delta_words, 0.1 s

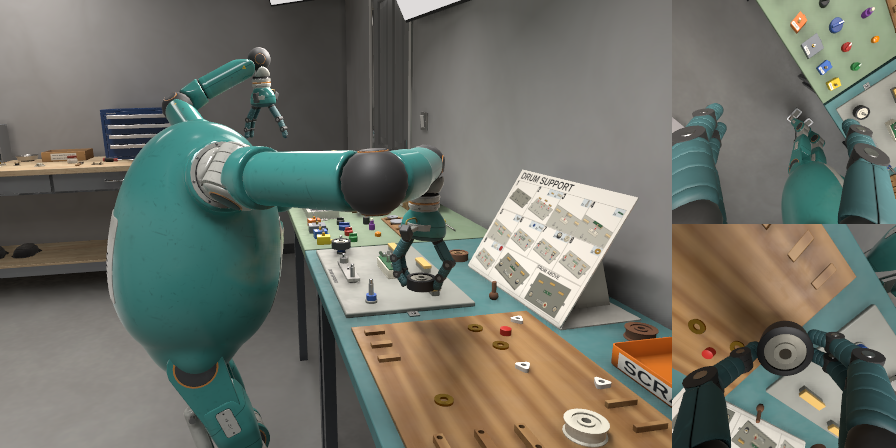R 163 366 998, -1 100 1, -84 -1 54, 49, tips 0 -33 145, 12 33 146, -12 33 146. L -232 120 1758, 4 100 3, 87 -2 -50, 126, tips 0 75 145, 12 -74 147, -12 -74 147. Base. Camera 469, -1 24 97, 100 2 0

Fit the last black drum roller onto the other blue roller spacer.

R left 36 away 53 ccw 2 tipleft 1 close 15t500527491i500479495m500480495 L right 0 B500500500
